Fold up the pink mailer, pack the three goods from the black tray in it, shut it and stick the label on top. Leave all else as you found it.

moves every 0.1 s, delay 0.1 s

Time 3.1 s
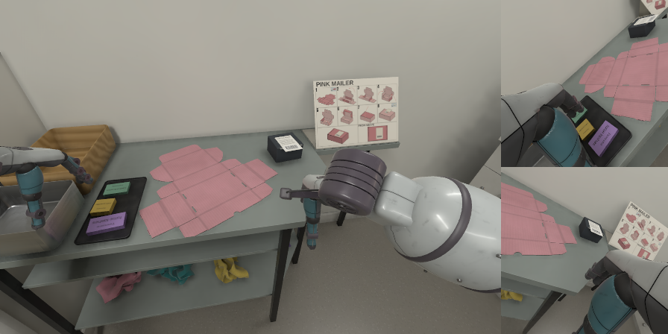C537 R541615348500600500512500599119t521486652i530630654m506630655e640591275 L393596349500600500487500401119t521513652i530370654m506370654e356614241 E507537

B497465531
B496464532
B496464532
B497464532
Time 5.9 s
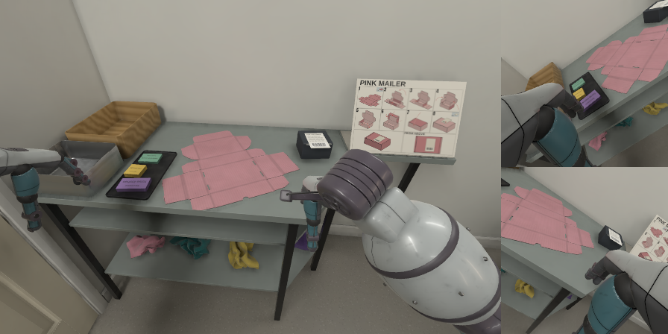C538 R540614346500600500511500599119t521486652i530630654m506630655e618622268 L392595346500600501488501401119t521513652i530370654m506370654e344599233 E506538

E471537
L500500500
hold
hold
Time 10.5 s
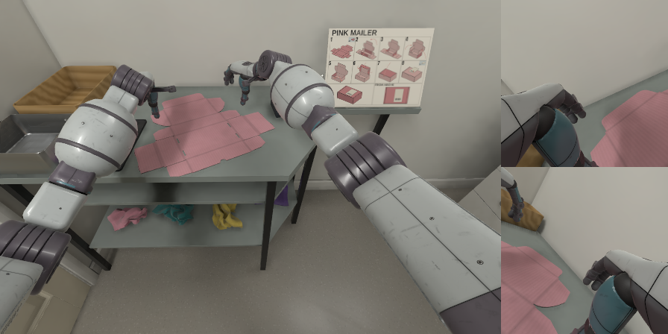C546 R489614467476591533446459574090t522503653i530613654m506613654e557581326 L412613446486591538531541414090t521497654i530387655m506387654e396609296 E500546

R500526500 L500526500
R500519500 L500518500
R500515498 L501513499
R500512498 L502511499
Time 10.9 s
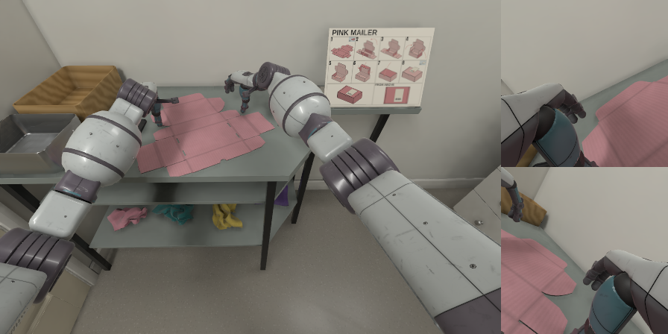C546 R489623466476591533446460574089t521504653i530613654m506613654e556584324 L413622445486591538531541414090t521497654i530387655m506387654e397612294 E500546

R500510499 L501507500
Rt501497500
R499509502t501495499
Rt502494499 Lt501504499
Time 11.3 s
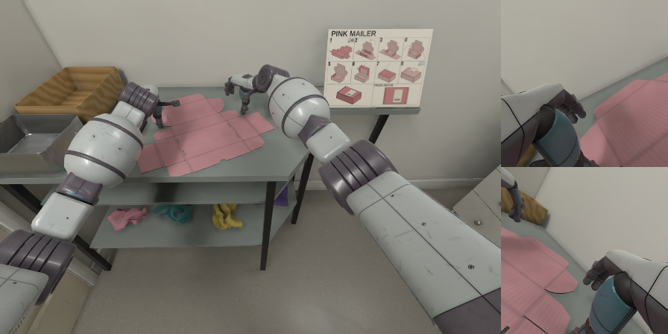C546 R489624467477592532446460574087t520506653i530613654m506613654e555584325 L413622445486592538531540414087t521495654i530387655m506387654e398612295 E500546

R499508501t502494499 L500506502
R498506497t502493500 L504505501t501505499
R498504492 L509504499501501500500
R504504486501502501500t503492500e526522490 L512503497501503500500t502506500e497503496
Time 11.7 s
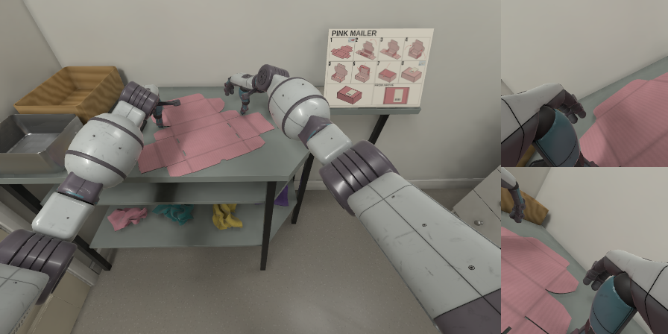C546 R489623465477592532446460574089t520505653i530613654m506613654e557586324 L415622445487592538531540414087t520495653i530387655m506387654e398613294 E500546

R511504482501505501500 L512503495501504500500e494502495
R514505480501505501500 L512503494500505500500t503506500
R514505480500505501500 L512504494500505500500t502506500
R515505481500505501500t501493499 L511504494500505500500
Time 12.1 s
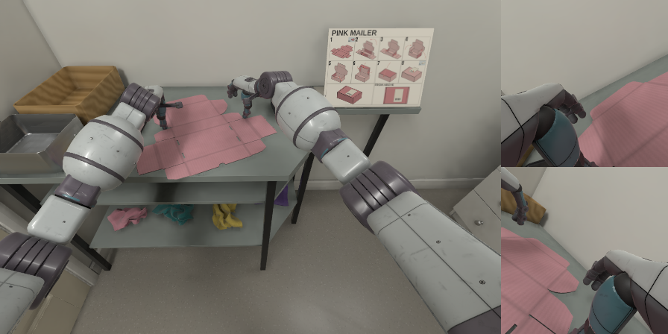C546 R494623457479591534452460578089t522504653i530613654m506613654e570596318 L420622442489592539525540412089t521497653i530387655m506387654e396613292 E500546

R515505481500505500500 L512504494500505500500t502506499
R515505480500505500500 L513504494501505500500
R516505480500505500500t499493499 L514504494501505500500
R516505480500505500500t499493500 L515504494500506500500
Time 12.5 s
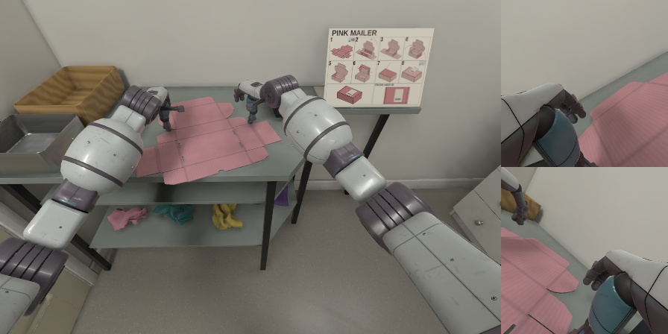C546 R500623448481591536458460581090t523503653i530613654m506613654e579605311 L425622440492591540518541410090t521498653i530387655m506387654e394614290 E500546

R517505480500506500500t498493500 L515504494500506500500
R517505480500506500500 L516504494500505500500
R519506480500505500500t498493499 L518504493500505500500
R520506480500505500500 L520504493500505500500
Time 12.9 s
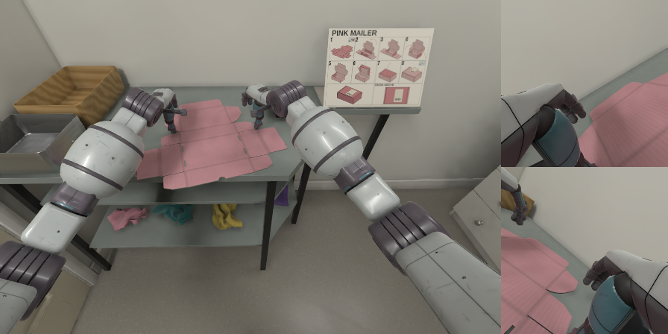C546 R507623439484591537465460584090t523503654i530613654m506613654e586612304 L432622437495592540511540409091t521499653i530387655m506387654e394615289 E500546

R521506480500505500500 L521504493500505500500t502503500
R521506479500505500500t497493498 L522504493501505500500
R523506479500505500500 L523504493501505500500
R525506479500505500500 L525504493500506500500e501502499
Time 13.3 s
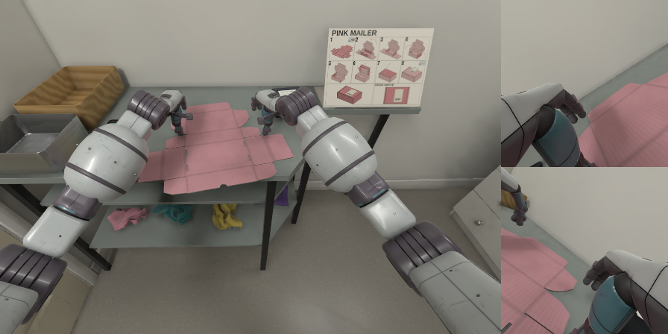C546 R516623430487592538471460587090t522503653i530613654m506613654e593618296 L441622433498591541504541409091t521498653i530387655m506387654e394616288 E500546

R525505479501505500500 L527504494500505499500e502502499
R525505480501505499500 L527504494500505499500t502503501
R525505481500505499500 L527504493500505500500
R523506484500504500500 L523504494501504500500
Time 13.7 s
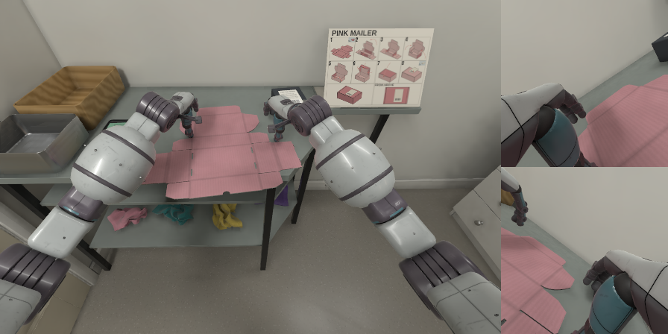C546 R527623421490591539478459589091t521502653i530613654m506613654e600622288 L452622430501592540497540408090t521498654i530387655m506387654e395617289 E500546

R521506487500503500500e517504484 L522505495501503500500t503503500
R520506488500503499500e517503486 L521505496500503499500
R519506488500503499500t497495500 L522505496500503499500t504503499
R520506488500503500500 L522505496501503500500
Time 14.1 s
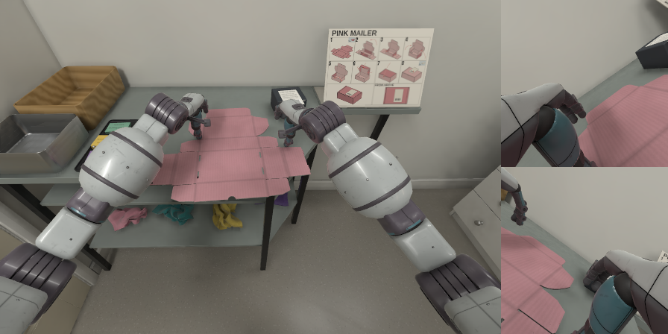C546 R535623415492592539482460590091t522502653i530613654m506613654e607623282 L460621428503592540492540409090t520497654i530387655m506387654e398618289 E500546

R521505488501503500500t497495499 L523504496501503500500
R523506487501503499500 L523504496
R521506488500503499500 L521504497500502499500
R513505493t497495499 L514504498
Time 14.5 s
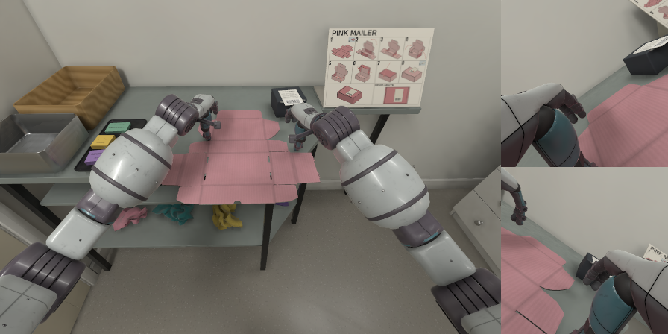C546 R543623410494592540487460591090t522504653i530613654m506613654e612624276 L469622426505592540489540409090t521498653i530387655m506387654e402619290 E500546

L505504500501501500500t504503500
R501505501
Rt497495500
R501503501t498496500 L501502500t502502500
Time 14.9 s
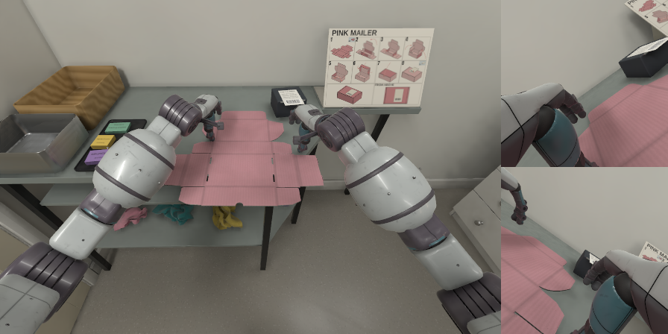C546 R545623409494592539487460591090t521503653i530613654m506613654e613624276 L471621426505591540488540409091t522498653i530387655m506387654e402619290 E500546

R498494504 L498493498
R492484508 L493483493500500500500e489493500
R479478518501500500500t500499500 L482478480497499500500t499500500e478490494
R467480528499501500500t501502500 L472481467494499500500t498498500
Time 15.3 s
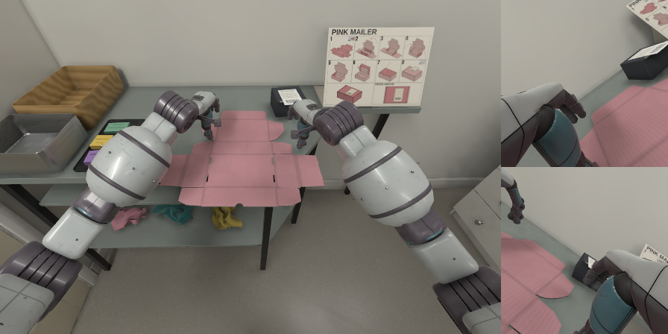C546 R540618413494592539487460591093t520500653i530613654m506613654e609622281 L467616421505592539488539409092t524499653i530387655m506387654e396617289 E500546

R460484534497502499500 L469488460492498500500t497498500
R459489536495503499500t501502500 L470494459490497500500
R461493537494503499500 L473499457489497501500t499499500
R462495538493503499500e455474540 L474500456488496501500
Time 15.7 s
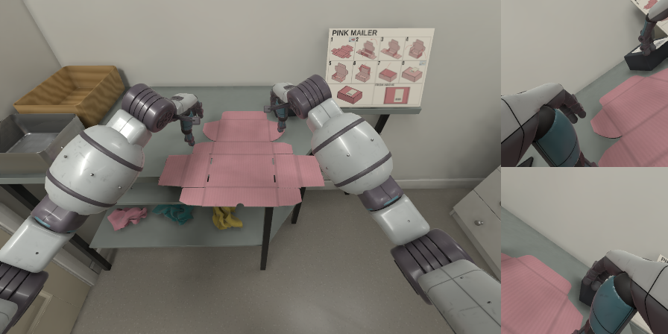C546 R524613428496594533490467594091t521502653i530613654m506613654e590615299 L454612403503596527492527404090t521498653i530387655m506387654e384615280 E500546

R462499539491504499500e452469539 L475506455487496501500
R463503540489504500500e448465538 L477511457487496501500
R464507540488505500500e445460535 L481521463488497501500
R466510538488505499500 L485528472490497501500
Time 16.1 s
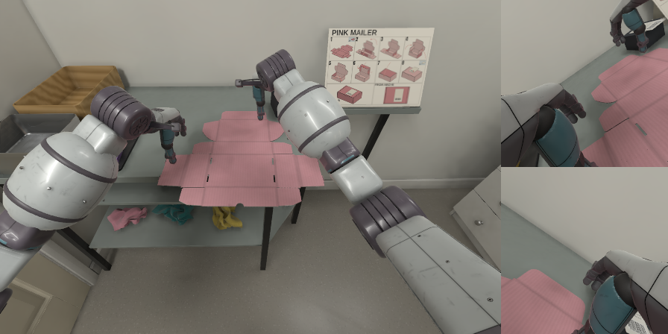C546 R508614445498599516495483599091t521502653i530613654m506613654e568600316 L444617384501599511497511401090t521497653i530387655m506387654e375614272 E500546

R472510532490504499500 L491524484
R478510525492503499500 L498516494
R481510522493503499500e462451518 L501510499499500500500e498500497
R487507516495503499500e473458513 L501507500
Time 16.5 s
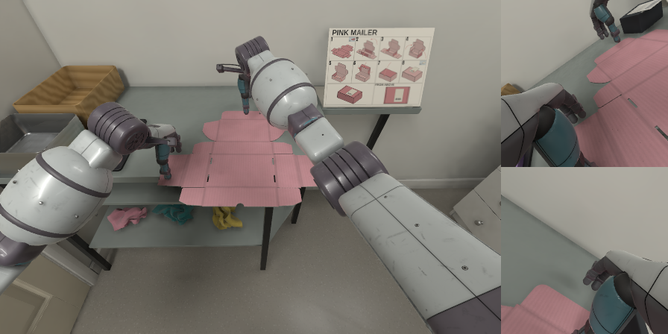C546 R497619456500600501500499600091t521502653i530613654m506613654e547579326 L442625380500600506499506400090t521497653i530387655m506387654e373615267 E500546

Re490481505
hold
R502499501
hold
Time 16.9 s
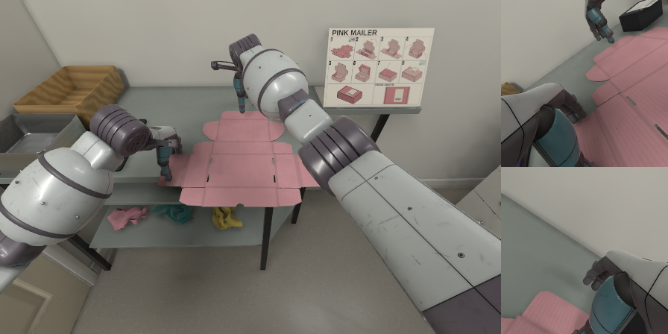C546 R496619458500600500502500600091t521502653i530613654m506613654e544574328 L442626380500600506499506400090t521497653i530387655m506387654e373615267 E500546

hold
hold
Rt501501501i500501500
Rt525514502i501513498m500506501
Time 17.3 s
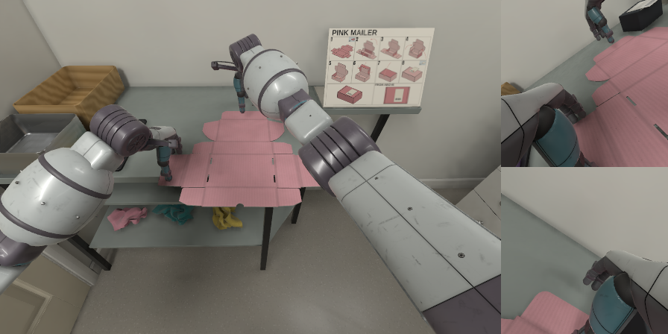C546 R496619458500600500502500600091t521502653i530614654m506613654e544574328 L442626380500600506499506400090t521497653i530387655m506387654e373615267 E500546

Rt559544492i503531490m500527499
Rt569575470i505545480m500554489
Rt542593449i506545472m500561477
Rt494587445i504528480m501545474
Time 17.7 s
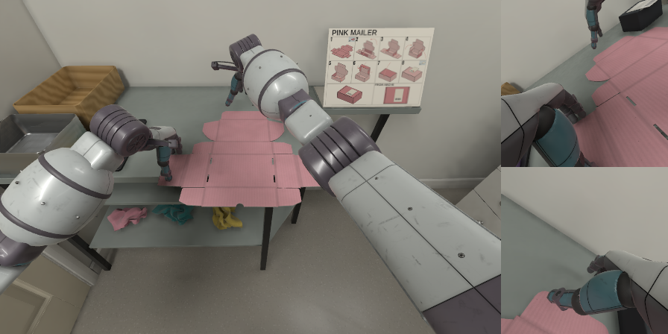C546 R496619458500600500502500600069t597574627i535660636m506667645e544574328 L442626380500600506499506400090t521497653i530387655m506387654e373615267 E500546

Rt477554464
Rt480522487i501506494m500509491
Rt493504499i500492505m500498501
Rt502497502i498464515m500473517
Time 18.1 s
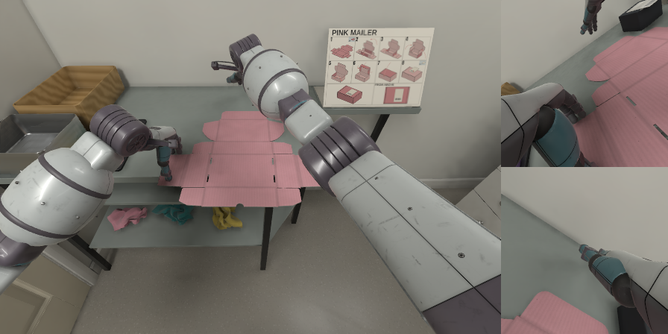C546 R496619458500600500502500600033t576626592i537671625m506688628e544574328 L442626380500600506499506400090t521497653i530387655m506387654e373615267 E500546

Rt505494505i497441510m500440519
Rt506493505i497443498m500429505
Rt506495503i499467493m500451495
hold
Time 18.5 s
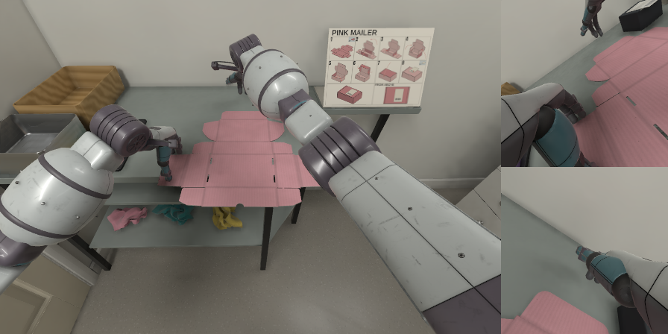C546 R496619458500600500502500600000t582620597i533605632m506613642e544574328 L442626380500600506499506400090t521497653i530387655m506387654e373615267 E500546

Rt502498501i500495497m500492496
Rt500499501
R500501500 L500500499
R500505500 L501499495
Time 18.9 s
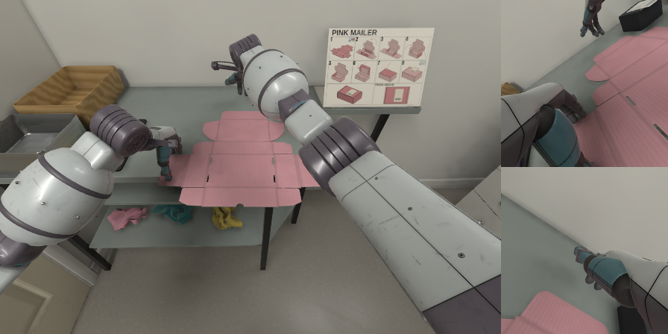C546 R496619458500600500502500600000t583618598i533600629m506605638e544574328 L442626380500600506499506400090t521497653i530387655m506387654e373615267 E500546

R500510499 L502500493
R500512499e504502500 L501503495
R501512499e506500501 L500505498501500500500
R501511500e504500500 L500503499503500500500
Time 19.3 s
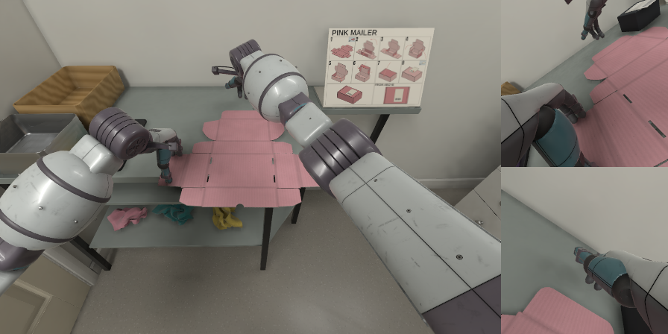C546 R496624458500600500502500600000t583618598i533600629m506605638e545575328 L442626378500600506499506400090t522497653i530387655m506387654e372615266 E500546

R500511500e503502500 L500502498505500500500
R499512499e503502500 L500502498506500500500
R500511500e502502500 L500502498506500500500
R500509500e501502499 L500502499507500500500
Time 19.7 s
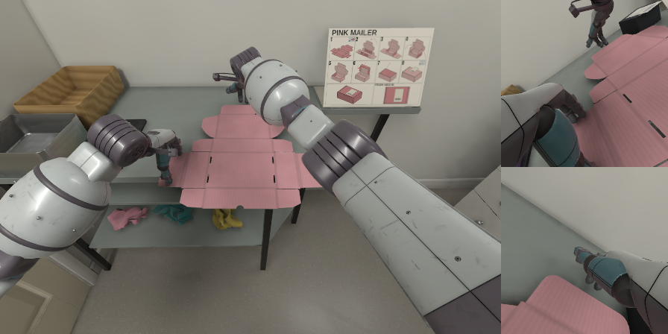C546 R496628458500600500502500600000t583618598i533600629m506605638e546575327 L442626377500599514499514401090t521497653i530387655m506387654e371616262 E500546

R501508498 L500502499506500500500
R500503492 L500503499504500500500m500499500
R500501484
R501497479
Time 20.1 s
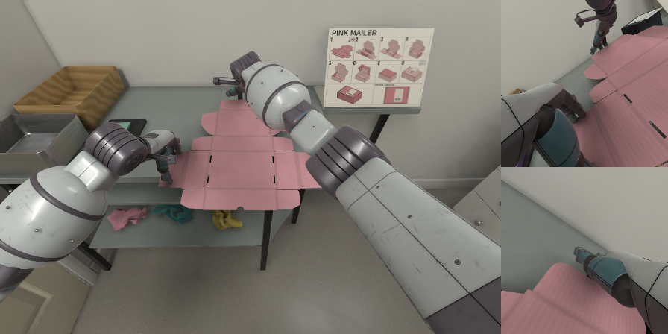C546 R497630454500600500502500600000t583618598i533600629m506605638e551580326 L442625377500598519499519402090t521497653i530387655m506387654e370617259 E500546

R500490477 L500505501499500500500
R500480482 L500506502496500500500
R500471488 L500507503495500500500
R499463491 L500508503494500500500m499500501
